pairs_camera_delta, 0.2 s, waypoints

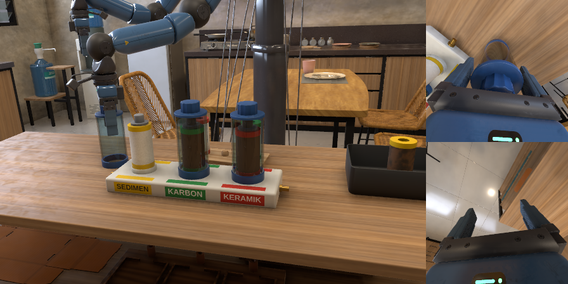R -497 -352 1454, 4 95 32, 39 28 -88, 94. L -295 -45 1078, 3 95 32, -33 -29 90, 94. Base. Camera 409, -4 -95 -32

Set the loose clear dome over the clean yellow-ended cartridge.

R: position x=+0 y=+0 z=+0 | L: position x=+0 y=+0 z=+0 grip=-40 | base forward=+0 left=+0 turn_left=+0.0
